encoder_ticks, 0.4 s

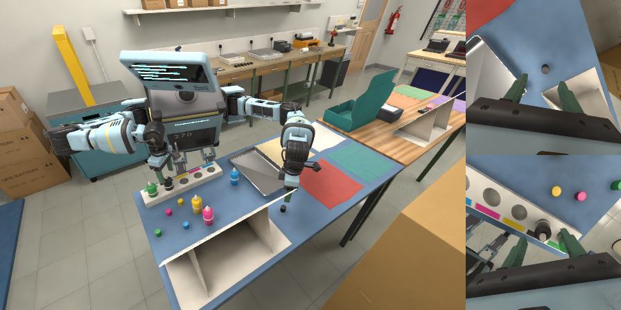R joints 139 42 -92 126 107 -90 23, 393 -154 120, 0 0 -100, 86 -51 0, 66. L joints 132 38 -96 69 -82 94 -88, 629 298 108, 0 0 -100, 87 -49 0, 60. Torso joints 347. Base. Camera 1089 -61 740, -75 22 -63, 29 96 -1
3630,2530,997,3477,3261,1020,2314,66,3554,2477,958,2835,1112,3117,1049,60,347,0,0,2048

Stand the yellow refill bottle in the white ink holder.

3629,2418,1008,3305,3268,993,2258,66,3554,2477,958,2835,1112,3117,1049,60,347,0,0,2048
